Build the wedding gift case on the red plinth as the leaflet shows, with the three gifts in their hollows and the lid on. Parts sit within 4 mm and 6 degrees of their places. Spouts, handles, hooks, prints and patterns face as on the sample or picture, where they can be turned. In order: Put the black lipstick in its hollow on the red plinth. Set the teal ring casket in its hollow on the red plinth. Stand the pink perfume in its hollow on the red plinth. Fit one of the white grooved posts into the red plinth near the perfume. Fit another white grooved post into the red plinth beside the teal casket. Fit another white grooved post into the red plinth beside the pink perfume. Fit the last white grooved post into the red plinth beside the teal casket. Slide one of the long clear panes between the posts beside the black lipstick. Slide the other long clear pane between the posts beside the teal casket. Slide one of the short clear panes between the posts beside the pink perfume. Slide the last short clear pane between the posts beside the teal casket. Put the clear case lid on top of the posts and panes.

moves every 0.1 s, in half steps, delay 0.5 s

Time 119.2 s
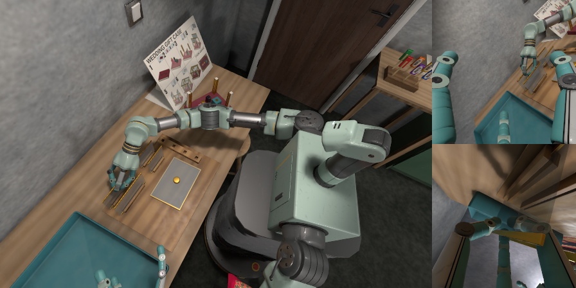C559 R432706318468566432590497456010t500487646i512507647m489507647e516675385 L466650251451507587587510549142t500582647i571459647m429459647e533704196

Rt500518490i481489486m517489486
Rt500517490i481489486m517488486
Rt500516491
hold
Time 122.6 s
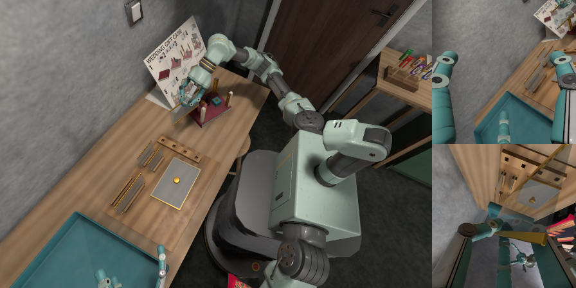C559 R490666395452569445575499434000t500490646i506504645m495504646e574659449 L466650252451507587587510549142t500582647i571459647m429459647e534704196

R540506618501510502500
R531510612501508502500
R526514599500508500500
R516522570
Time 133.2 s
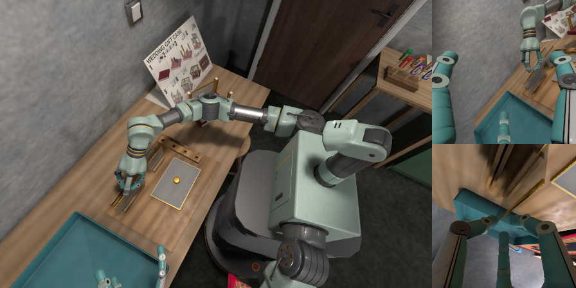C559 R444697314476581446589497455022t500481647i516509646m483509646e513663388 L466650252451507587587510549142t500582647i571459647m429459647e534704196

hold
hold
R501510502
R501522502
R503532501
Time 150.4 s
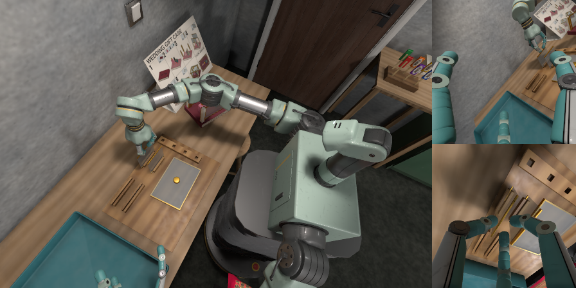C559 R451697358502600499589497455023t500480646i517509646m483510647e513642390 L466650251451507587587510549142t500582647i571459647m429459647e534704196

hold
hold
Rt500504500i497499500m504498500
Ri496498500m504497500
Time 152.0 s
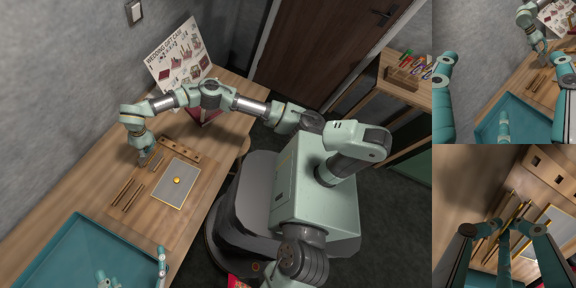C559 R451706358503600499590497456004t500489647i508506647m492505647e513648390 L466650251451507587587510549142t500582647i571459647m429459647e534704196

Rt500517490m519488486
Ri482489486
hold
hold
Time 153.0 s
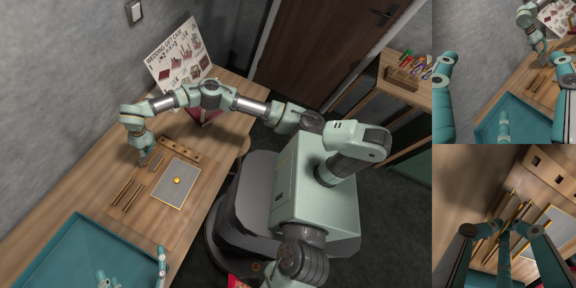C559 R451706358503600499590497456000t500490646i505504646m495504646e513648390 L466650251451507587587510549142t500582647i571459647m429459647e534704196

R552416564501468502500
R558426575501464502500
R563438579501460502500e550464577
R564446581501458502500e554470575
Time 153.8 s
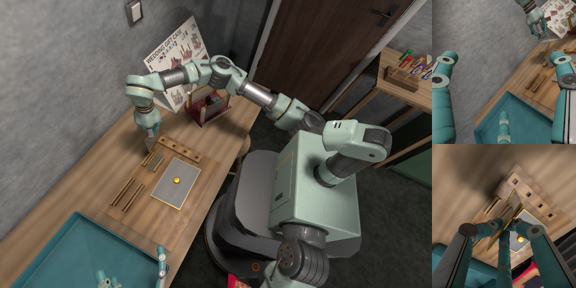C559 R460682369501600500597499475000t500490646i505504646m495504646e521631404 L466650252451507587587510549142t500582647i571459647m429459647e534704196

R564476581503460501500
R564480581503460501500
R564484581503460501500
R566488580504458500500
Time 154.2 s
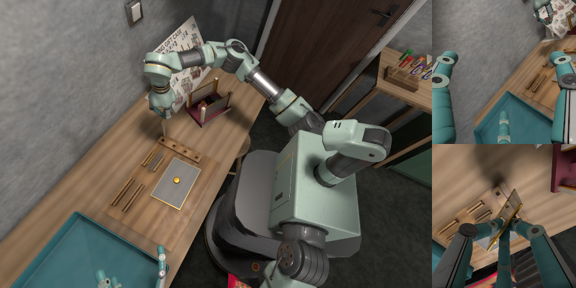C559 R472673384500600502600500501000t500490646i505504646m495504646e532625418 L466650252451507587587510549142t500582647i571459647m429459647e534704196

R564492581504458500500
R563498579504460500500
R560504574504464500500
R552510564504468500500
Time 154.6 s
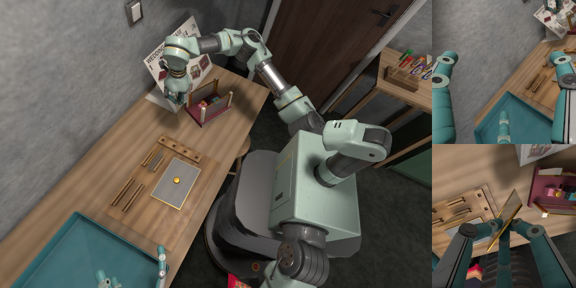C559 R483669399498600503596501527000t500490646i505504646m495504646e546622430 L466650252451507587587510549142t500582647i571459647m429459647e534704196

R535518544503476501500
R520524523
R509518507
hold
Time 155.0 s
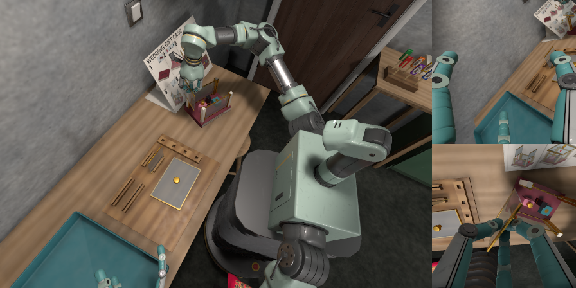C559 R495668414497600505586500552000t500490646i505504646m495504646e560621439 L466650252451507587587510549142t500582647i571459647m429459647e534704196

hold
R502496499500500500500
hold
hold
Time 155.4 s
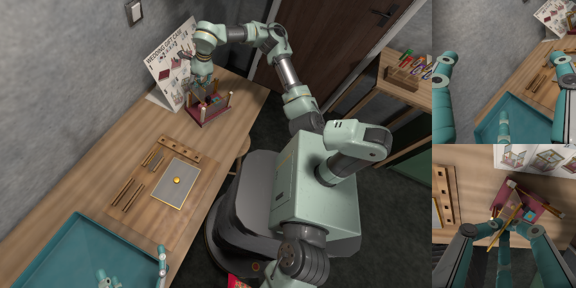C559 R502671423495600506576500565000t500490646i505504646m495504646e570624444 L466650252451507587587510549142t500582647i571459647m429459647e534704196

R500500496
R499504491
R499506491
R501508495
R503506498
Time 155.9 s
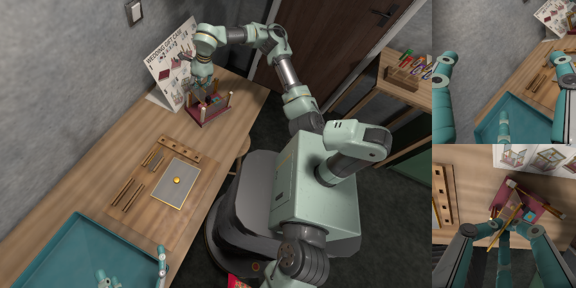C559 R502672423496600506576499565000t500490646i505504646m495504646e570624445 L466650252451507587587510549142t500582647i571459647m429459647e534704196

R504504500
R505502501497498499500
R504502502496498500500
R503500505493500500500
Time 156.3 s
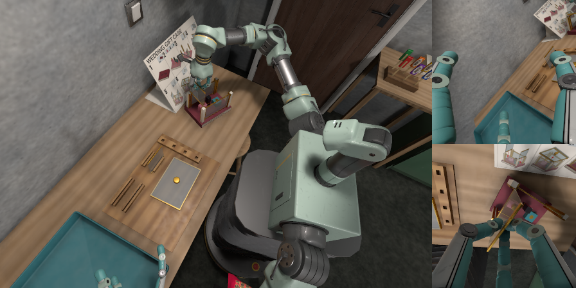C559 R502673422496600506576499565000t500490646i505504646m495504646e569625445 L466650252451507587587510549142t500582647i571459647m429459647e534704196

R501500506493500500500
R501500506495500499500
R500502504495500499500
R499502503496500498500
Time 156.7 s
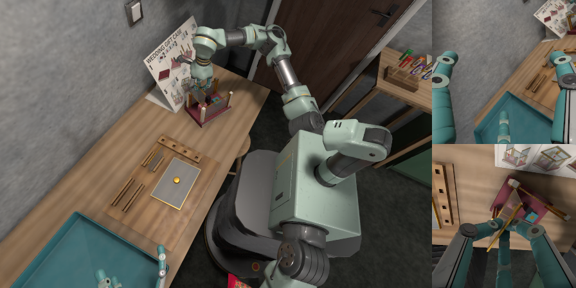C559 R502675422496600505576500565000t500490646i505504646m495504646e569626445 L466650252451507587587510549142t500582647i571459647m429459647e534704196

R498502504495500496500
R498506504495500496500
R499508505495500496500
R499506503
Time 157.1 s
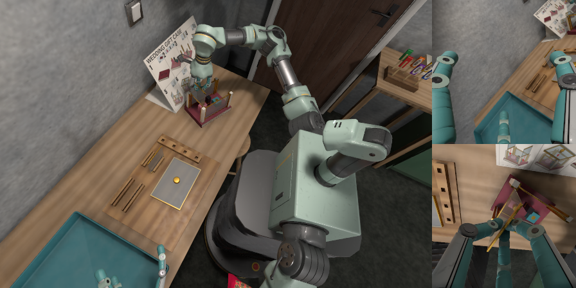C559 R502675423496600501576502565000t500490646i505504646m495504646e570627445 L466650252451507587587510549142t500582647i571459647m429459647e534704196

R501502502
hold
hold
hold
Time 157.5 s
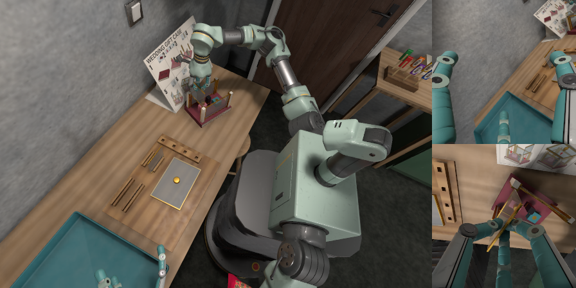C559 R501676424499600498576502565000t500490646i505504646m495504646e569627445 L466650252451507587587510549142t500582647i571459647m429459647e534704196

hold
hold
R501496497
hold
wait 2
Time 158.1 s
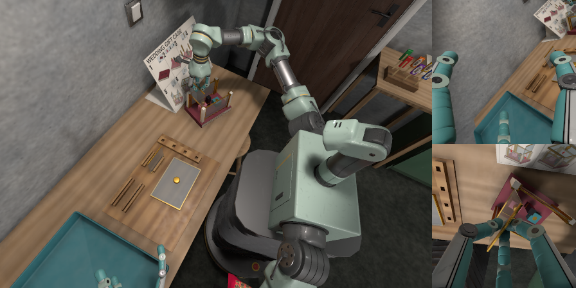C559 R501677424500600497576502565000t500490646i505504646m494504646e569628445 L466650252451507587587510549142t500582647i571459647m429459647e534704196

R503510501
R503522501498500501500
R504538502
R503548501
R503556501
R502558499
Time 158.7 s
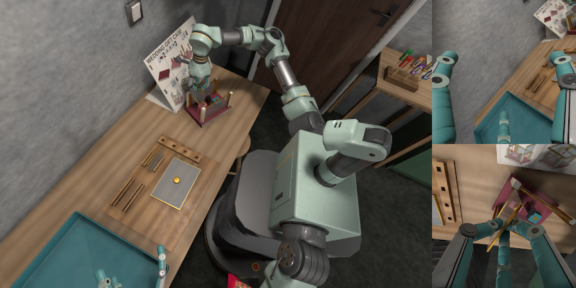C559 R501677424500600497576502565000t500490646i505504646m495504646e568628445 L466650252451507587587510549142t500582647i571459647m429459647e534704196

R502558499
R502556499
R503546501
R503534501
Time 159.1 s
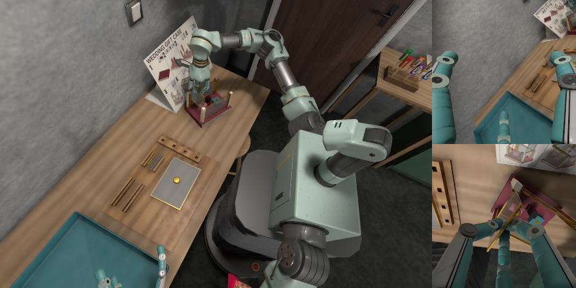C559 R501684424499600497576503565000t500490646i505504646m495504646e569631446 L466650252451507587587510549142t500582647i571459647m429459647e534704196

R503522501
R502514499
R502508499
hold
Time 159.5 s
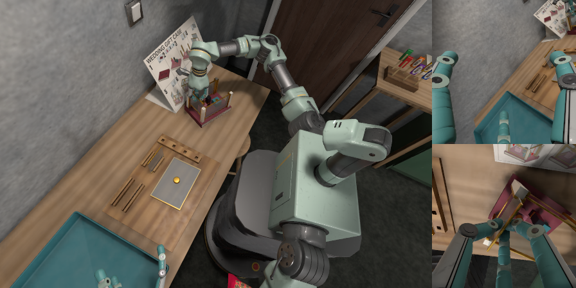C559 R501695424499600497576503565000t500490646i505504646m495504646e569637447 L466650252451507587587510549142t500582647i571459647m429459647e534704196

hold
hold
Rt500508496i491494494m510494494
Rt500499500i499500500m501500500
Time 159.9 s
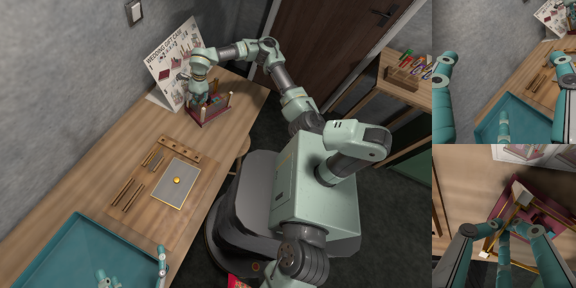C559 R501701424499600496576503565000t500490646i505504646m495504646e569639447 L466650252451507587587510549142t500582647i571459647m429459647e534704196

Rt500498500i501501500m499501500
Rt500498500i502501500m498501500
Rt500497499i503501499m497501499
Rt500494500i507503500m493503500
Rt500494500i507503500m493503500
Rt500497501
hold
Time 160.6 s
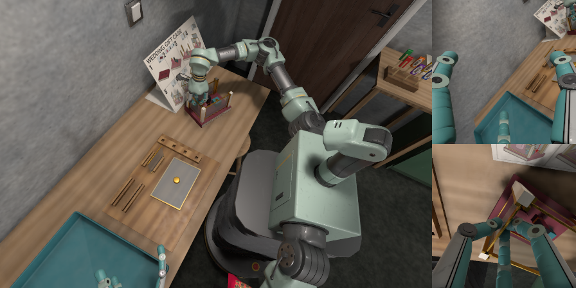C559 R501701424499600497576503565003t500488647i507505647m494505647e569640447 L466650252451507587587510549142t500582647i571459647m429459647e534704196

Rt500501500
R503488501
R503470501
R499450494500502500500
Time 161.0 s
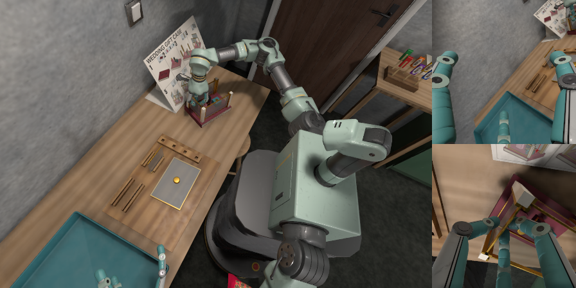C559 R501701424499600497576503565014t500483647i512507646m488507646e569640447 L466650252451507587587510549142t500582647i571459647m429459647e534704196

R494432485502508499500
R483434464505516497500
R470452441510526494500
R461474423514534492500t500498500i502501500m498501500
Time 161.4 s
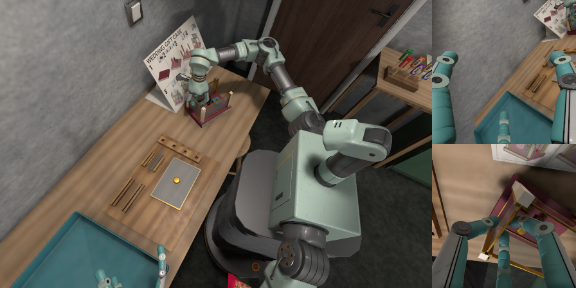C559 R501701424499600497576503565018t500483647i515509646m486509646e569640447 L466650252451507587587510549142t500582647i571459647m429459647e534704196

R457486416515538494500
R456492414516538495500t500498500
R456494414516538495500
R457496416516538495500
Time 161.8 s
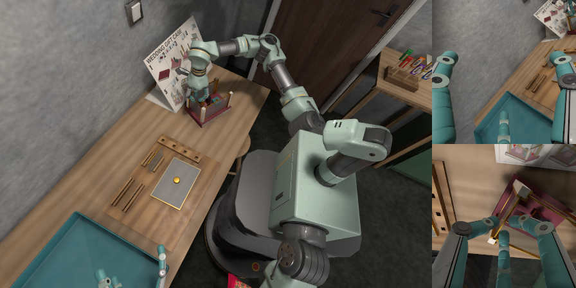C559 R499691422500600498579502562018t500483647i515509646m486509646e566634446 L466650252451507587587510549142t500582647i571459647m429459647e534704196

R457498416517538497500
R457500416518538499500
R459502415516538500500
R457504416517538501500
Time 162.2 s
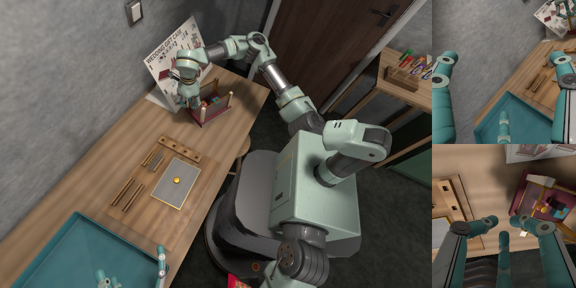C559 R492687407505600506590493542022t500481647i516510646m484509646e551630437 L466650252451507587587510549142t500582647i571459647m429459647e534704196

R458506418517538501500
R458508418520538502500
R458508418520538502500
R457512416521536504500
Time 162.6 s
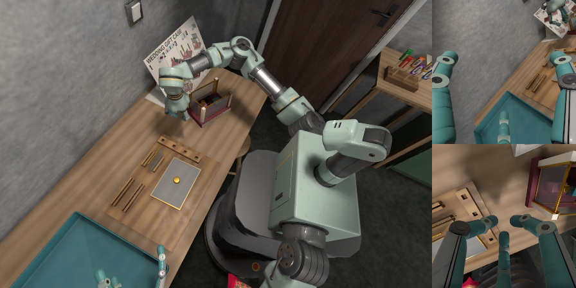C559 R483687391510598516598487517022t500481647i517510646m484510646e535628423 L466650252451507587587510549142t500582647i571459647m429459647e534704196

R458514418519536505500
R460518421519534505500
R464520428517532506500
R473524442515524505500
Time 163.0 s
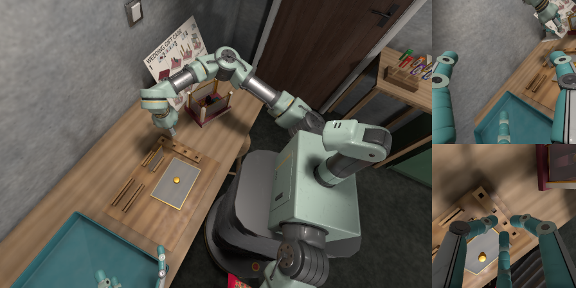C559 R475688376515596524599487491022t500481647i517510646m484510646e522628405 L466650251451507587587510549142t500582647i571459647m429459647e534704196

R484528465509514504500
R495524487
R502514499501502502500
hold
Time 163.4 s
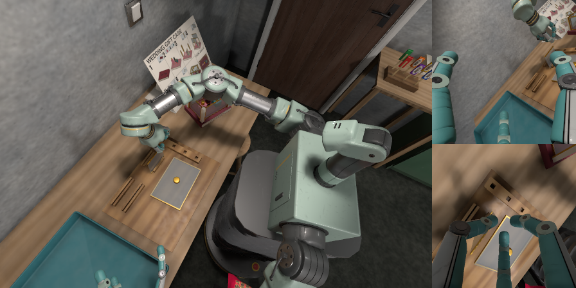C559 R467691360520593532594492467022t500481647i517510646m484510646e513630382 L466650251451507587587510549142t500582647i571459647m429459647e534704196

R503498501
hold
hold
hold
